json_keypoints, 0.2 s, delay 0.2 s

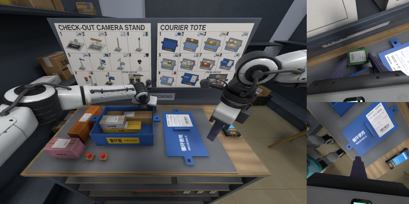R 378 -218 167, 0 0 -100, 68 -73 0, 0. L 667 28 52, 52 -12 -85, -23 -97 0, 81. Base. Head 0 38. Camera 156 0 505, 79 0 -62, 0 -100 0
{"right": {"points": [377.5, -217.9, 287.3, 371.2, -210.7, 167.3, 384.9, -225.3, 167.4]}, "left": {"points": [604.8, 43.0, 153.4, 655.0, -20.9, 51.7, 678.1, 77.4, 51.5]}, "base": [0.0, 0.0, 0.000], "head": [0.001, 0.665]}

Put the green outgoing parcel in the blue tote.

{"right": {"points": [377.3, -217.9, 287.1, 371.0, -210.7, 167.1, 384.7, -225.3, 167.2]}, "left": {"points": [605.2, 43.3, 174.6, 657.3, -15.6, 73.2, 677.7, 73.2, 73.0]}, "base": [0.0, 0.1, 0.000]}
